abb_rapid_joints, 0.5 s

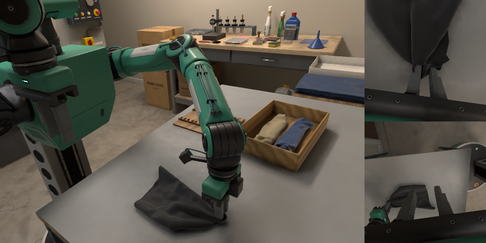R joints 148 54 -119 116 -53 95 147, 440 -275 302, 0 0 -100, -100 3 0, 34. L joints 103 -7 -121 54 122 -72 46, 690 -92 31, 0 -1 -100, 11 99 -1, 16. Torso joints 500. Base. Camera 830 -489 514, -45 76 -48, 87 48 -6
T_ROB_R: MoveAbsJ [148.3,54.0,-119.4,115.7,-53.3,95.0,146.6], vmax, fine, tool0;
T_ROB_R: g_MoveTo 34.2;
T_ROB_L: MoveAbsJ [103.5,-7.0,-121.4,54.4,121.6,-72.2,46.4], vmax, fine, tool0;
T_ROB_L: g_MoveTo 15.9;
Set_torso [500.3];
Set_base [0.0,0.0,0.0];

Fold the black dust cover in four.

T_ROB_R: MoveAbsJ [144.5,54.4,-115.5,116.8,-54.8,95.5,129.0], vmax, fine, tool0;
T_ROB_L: MoveAbsJ [104.1,-6.7,-120.7,54.5,121.6,-73.2,46.4], vmax, fine, tool0;
T_ROB_L: g_MoveTo 38.7;
Set_base [0.0,-0.2,0.0];
